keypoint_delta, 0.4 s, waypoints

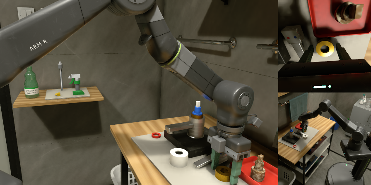R 247 387 564, 0 100 1, 40 1 -92, 64. Camera 410, 0 26 96, 100 -1 0

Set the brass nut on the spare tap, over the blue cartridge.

R500500500511501476490500524
